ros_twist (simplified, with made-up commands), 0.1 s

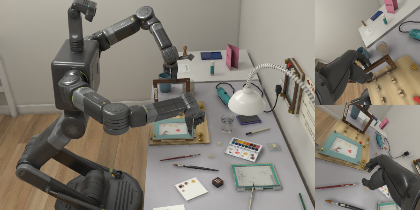R 540 -227 136, 0 0 -100, 29 96 0, 27, tips 14 26 124, 24 68 126, 6 68 125, -10 40 66, -22 39 59. L 468 174 172, 0 1 -100, 0 -100 -1, 21, tips 15 -29 125, 24 -65 125, 6 -65 125, -10 -41 66, -21 -39 60. Base. Camera 478 -1597 1117, -5 85 -53, 100 3 -5

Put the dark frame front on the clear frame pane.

right_twist: {linear: {x: 0.000, y: 0.000, z: 0.000}, angular: {x: 0.00, y: 0.00, z: 0.00}}
right_gripper: {position: 0.027}
right_thumb: {thumb_x: 0.000, thumb_y: 0.000, thumb_z: 0.000}
right_index: {index_x: 0.000, index_y: 0.000, index_z: 0.000}
right_middle: {middle_x: 0.000, middle_y: 0.000, middle_z: 0.000}
right_ring: {ring_x: 0.000, ring_y: 0.000, ring_z: 0.000}
right_little: {little_x: 0.000, little_y: 0.000, little_z: 0.000}
left_twist: {linear: {x: 0.000, y: 0.000, z: 0.000}, angular: {x: 0.00, y: 0.00, z: 0.00}}
left_gripper: {position: 0.021}
left_thumb: {thumb_x: 0.000, thumb_y: 0.000, thumb_z: 0.000}
left_index: {index_x: 0.000, index_y: 0.000, index_z: 0.000}
left_middle: {middle_x: 0.000, middle_y: 0.000, middle_z: 0.000}
left_ring: {ring_x: 0.000, ring_y: 0.000, ring_z: 0.000}
left_little: {little_x: 0.000, little_y: 0.000, little_z: 0.000}
cmd_vel: {linear: {x: 0.000, y: 0.000}, angular: {z: 0.00}}
